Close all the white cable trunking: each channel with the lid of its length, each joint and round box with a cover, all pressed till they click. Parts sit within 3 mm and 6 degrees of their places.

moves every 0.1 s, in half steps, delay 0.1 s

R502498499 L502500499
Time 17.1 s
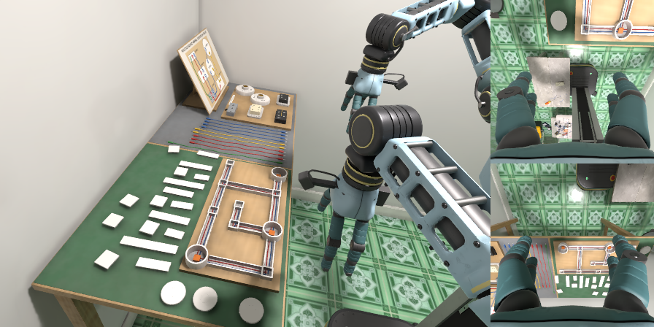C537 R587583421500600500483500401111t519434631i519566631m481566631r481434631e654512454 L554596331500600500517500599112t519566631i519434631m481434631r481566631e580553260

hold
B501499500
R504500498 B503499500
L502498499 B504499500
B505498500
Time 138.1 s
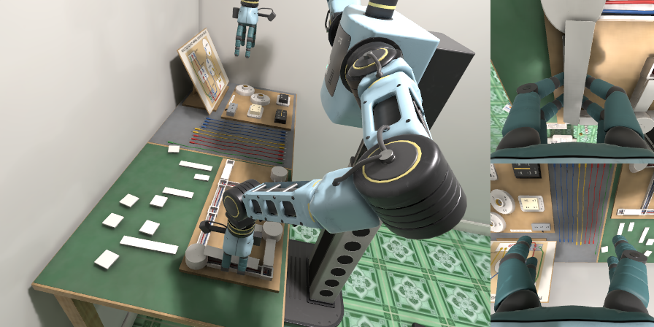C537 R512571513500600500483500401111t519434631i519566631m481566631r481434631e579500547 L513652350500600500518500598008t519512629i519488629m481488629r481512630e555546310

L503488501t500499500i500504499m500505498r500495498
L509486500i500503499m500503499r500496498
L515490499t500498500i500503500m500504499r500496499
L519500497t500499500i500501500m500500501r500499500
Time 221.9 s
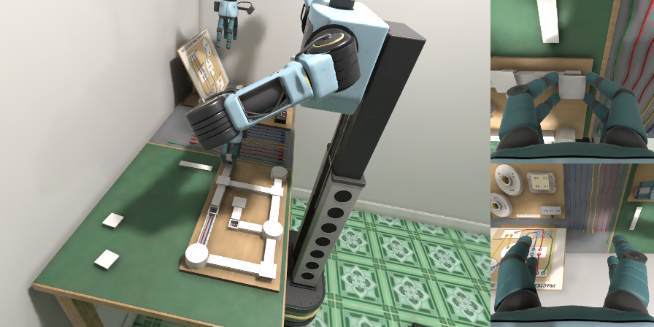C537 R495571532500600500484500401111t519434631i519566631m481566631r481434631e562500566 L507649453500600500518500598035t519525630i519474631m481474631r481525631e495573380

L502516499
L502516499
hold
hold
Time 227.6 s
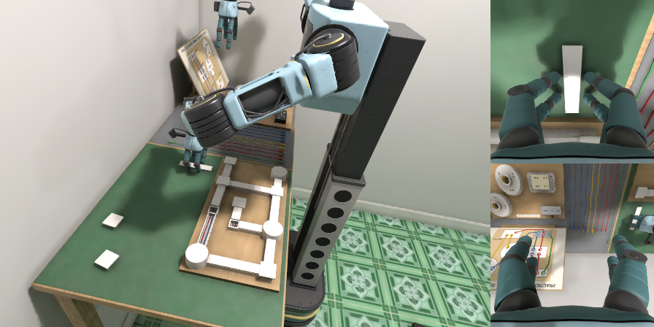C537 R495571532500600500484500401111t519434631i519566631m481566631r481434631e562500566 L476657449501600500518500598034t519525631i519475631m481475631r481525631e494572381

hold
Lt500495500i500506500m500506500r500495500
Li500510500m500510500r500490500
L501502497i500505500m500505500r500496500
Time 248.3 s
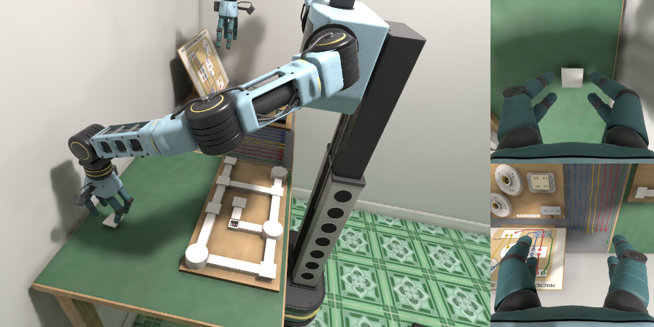C537 R495571532500600500484500401111t519434631i519566631m481566631r481434631e562500566 L427649382500600500405500531049t518533631i519467631m481467631r481533631e497564365

L503534501
L503524501
L503514501
hold
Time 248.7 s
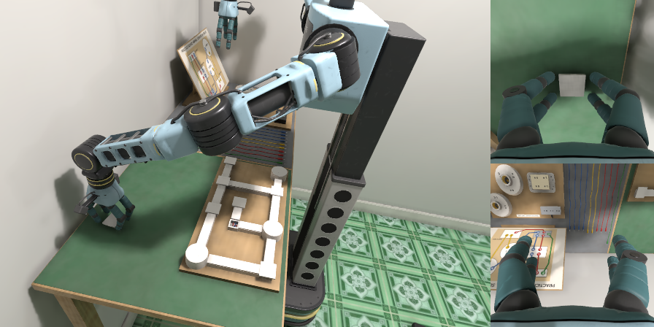C537 R495571532500600500484500401111t519434631i519566631m481566631r481434631e562500566 L427655382500600500405500531049t518533631i519467631m481467631r481533631e496568369

hold
Lt500495500i500505500m500505500r500495500
hold
Lt500495500i500505500m500505500r500495500
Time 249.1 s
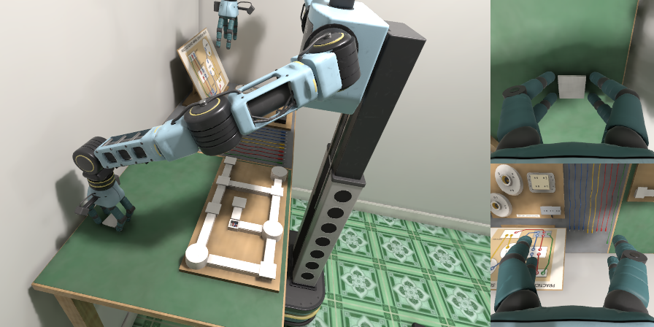C537 R495571532500600500484500401111t519434631i519566631m481566631r481434631e562500566 L427656382500600500405500531047t518532631i519468631m481468631r481532631e496568370

Lt500495500i500505500m500505500r500494500
Lt500496499i500505499m500505499r500495499
Lt500493498i500511497m500511497r500490497
Lt500490497i500516495m500516495r500485495
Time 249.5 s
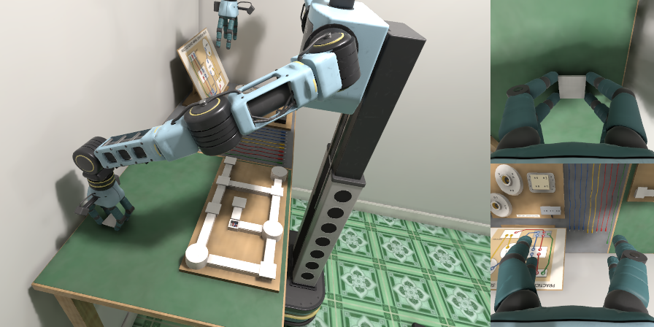C537 R495571532500600500484500401111t519434631i519566631m481566631r481434631e562500566 L427656382500600500405500531037t518526631i519473631m481473631r481527631e496568370

Lr500486496
L504496498
L504484498
L504470500m500514496
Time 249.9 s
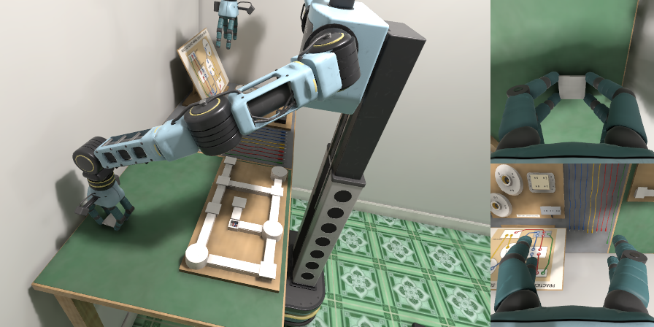C537 R495571532500600500484500401111t519434631i519566631m481566631r481434631e562500566 L427656382500600500405500531035t518525631i519474631m481474631r481526631e496568370

L507450501500498500500
L516436500
L536436499500496500500
L559446499
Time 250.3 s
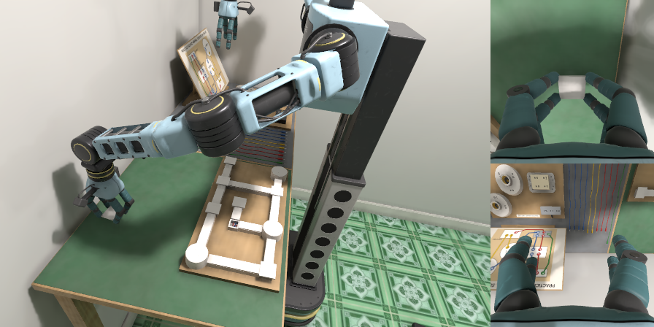C537 R495571532500600500484500401111t519434631i519566631m481566631r481434631e562500566 L429647382499600500405499531035t518525631i519474631m481474631r481526631e497564364

L584466499502496499500
L604484498502496499500
L618496499501494497500
L627500499501494497500
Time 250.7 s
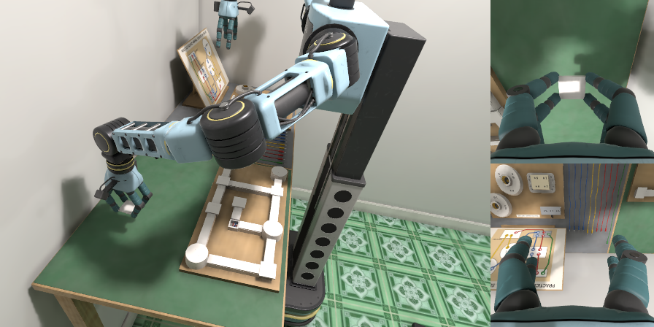C537 R495571532500600500484500401111t519434631i519566631m481566631r481434631e562500566 L443642382498600500404498528035t518525631i519474631m481474631r481526631e505559350

L632500500501494497500
L632500500
L632500500501496497500
L632500498501496497500
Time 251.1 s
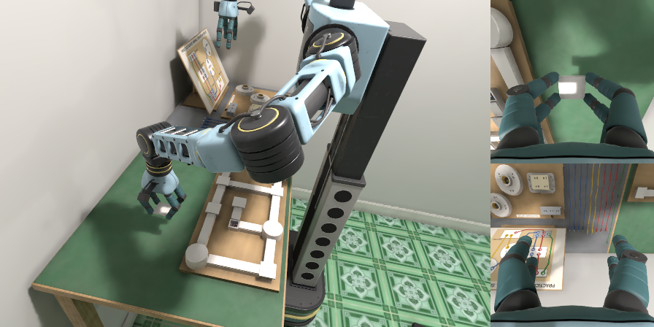C537 R495571532500600500484500401111t519434631i519566631m481566631r481434631e562500566 L465642382498600500403498525035t518525631i519474631m481474631r481526631e518555338

L632500498501494497500
L632502500501494497500
L631502501501494497500
L628502500501496497500
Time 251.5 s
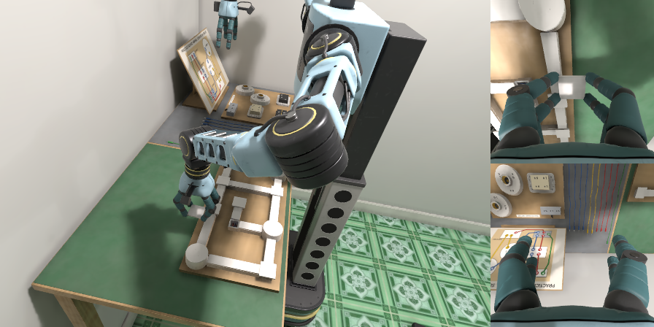C537 R495571532500600500484500401111t519434631i519566631m481566631r481434631e562500566 L488642382499600500402499522035t518525631i519474631m481474631r481526631e530550331

L616504500501496497500
L598508501501496497500
L571514500501496497500
L547518499
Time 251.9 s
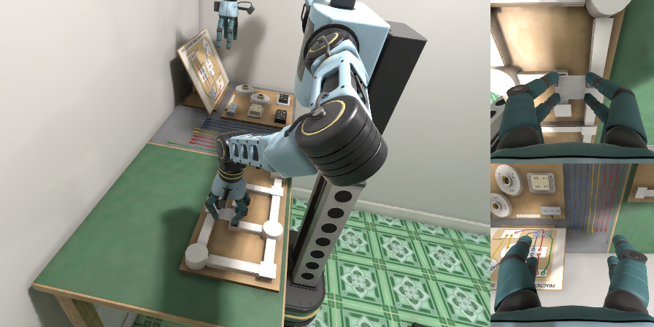C537 R495571532500600500484500401111t519434631i519566631m481566631r481434631e562500566 L507643382499600500402499519035t518525631i519474631m481474631r481526631e539545328

L525514500500498500500
hold
hold
L503500501
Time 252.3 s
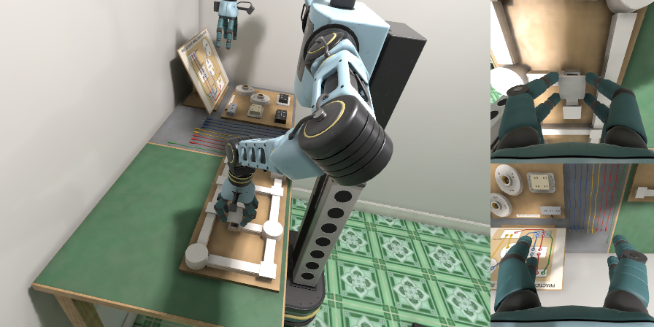C537 R495571532500600500484500401111t519434631i519566631m481566631r481434631e562500566 L512645382499600500402499518035t518525631i519474631m481474631r481526631e540544328

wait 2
L501506502
L501512502500502500500
L501518502
L501520502
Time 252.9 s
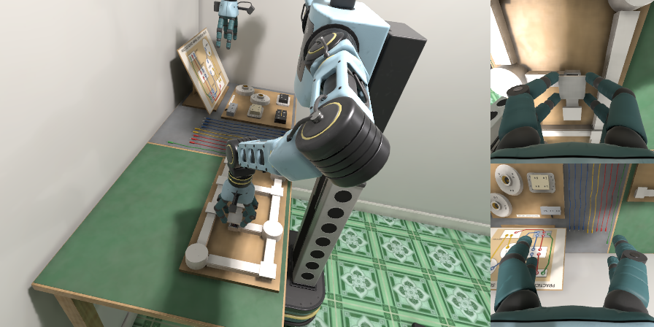C537 R495571532500600500484500401111t519434631i519566631m481566631r481434631e562500566 L512647382500600500402500519035t518525631i519474631m481474631r481526631e540545328

L502520499
L503518501
L503516501
L503514501
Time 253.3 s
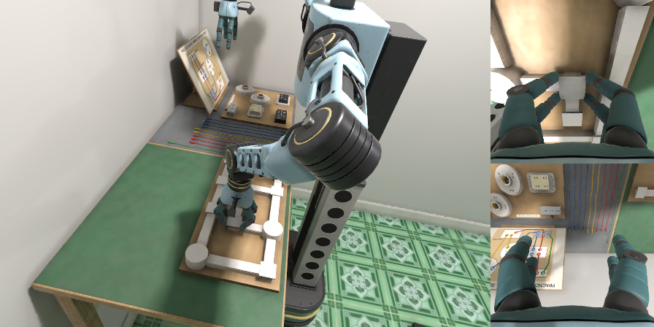C537 R495571532500600500484500401111t519434631i519566631m481566631r481434631e562500566 L512650382500600500402500519035t518525631i519474631m481474631r481526631e538547329

L503510501
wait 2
L500504500t500493499i500511498m500510498r500490498
Lt500498499i500504499m500503499r500496499
L500502500t500501500i500499500m500499500r500501500
L500498500t500503500i500497500m500497500r500503500
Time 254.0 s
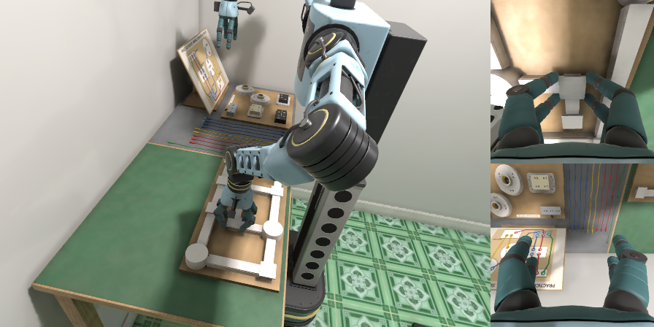C537 R495571532500600500484500401111t519434631i519566631m481566631r481434631e562500566 L512651382500600500402500519036t518526631i519474630m481474631r481526631e537548329

L503484501t500504500i500496500m500496500r500504500
L503472501t500499500i500501500m500501500r500498500
L503472501t500494499i500508499m500509499r500491499
L502482499t500490498i500514497m500515497r500485497
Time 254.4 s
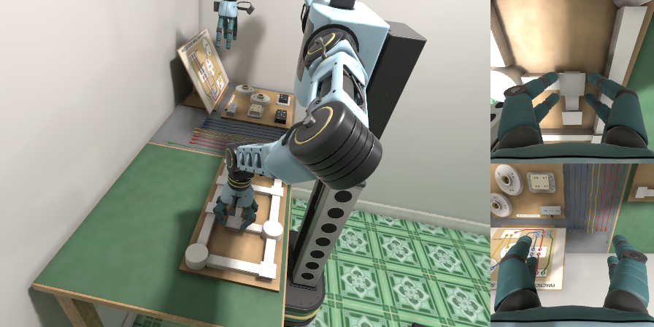C537 R495571532500600500484500401111t519434631i519566631m481566631r481434631e562500566 L512649382500600500402500519040t518528631i519472630m481472631r481528631e538547329

Lt500497501i500502501m500503501r500497501
L502500499t500498501i500502501m500502501r500498501
Lt500498501i500500502
L502504499t500497499i500504499m500504499r500495499
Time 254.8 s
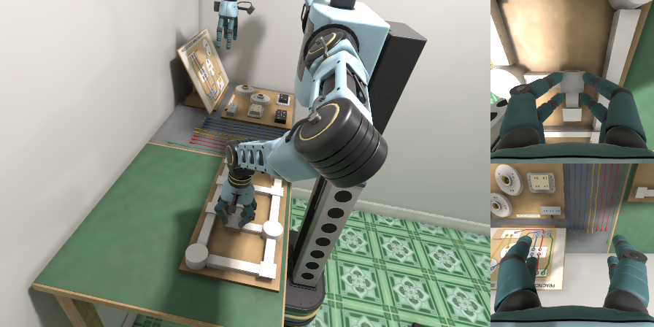C537 R495571532500600500484500401111t519434631i519566631m481566631r481434631e562500566 L512647382500600500402500519027t518522631i519479630m481480631r481520631e539546328

Lt500498500i500502500m500501500r500499500
L503506501t500497499i500504499m500505499r500495499
L503510501t500502501i500498501m500498501r500501501
L503518501t500498499i500504499m500504499r500495499
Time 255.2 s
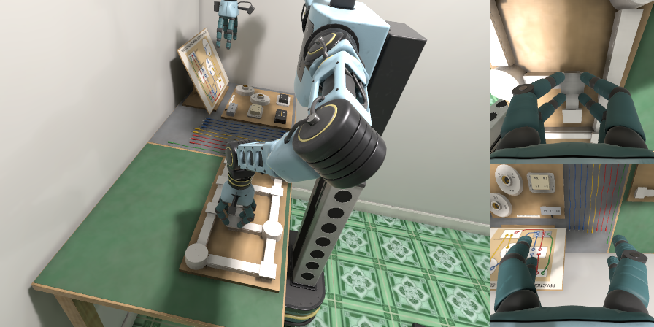C537 R495571532500600500484500401111t519434631i519566631m481566631r481434631e562500566 L512648382500600500402500519020t518518630i519482630m481483630r481517630e539546328

L501520502t500501501i500499501m500498501r500503501
L500526500i500498501m500497501
L500526500i500498502
Lm500496502r500504502
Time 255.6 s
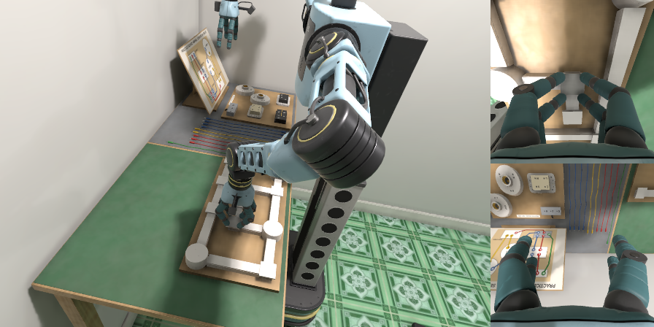C537 R496571532500600500484500401111t519434631i519566631m481566631r481434631e562500566 L512649382499600500402499519020t518518630i519482630m481483630r481516630e538547329

Lt500502502i500497502r500505502
Lr500506502
Lm500495503
L502522499t500510502i500490502m500488503r500514502
L500502500t500525501i500475502m500472502r500529501
L497478499t500535499i500464500m500462500r500539499
